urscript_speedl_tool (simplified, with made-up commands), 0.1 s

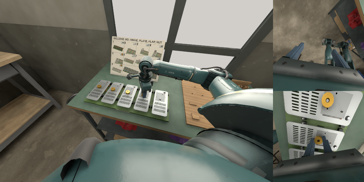R 45 426 387, 0 100 1, -16 -1 99, 26. L -419 273 32, 0 100 0, 92 0 38, 94. Base. Head -25 46. Camera 482, 0 72 70, 100 0 0

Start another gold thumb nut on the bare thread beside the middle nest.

right: speedl(in_tool([0.000, 0.000, 0.000, 0.00, -0.02, 2.18]), a=5)
right: rq_move(224)
left: speedl(in_tool([0.000, 0.000, 0.000, 0.00, 0.00, 0.00]), a=5)
left: rq_move(36)
set_base([0.000, 0.000, 0.00])
set_head([0.00, 0.00])
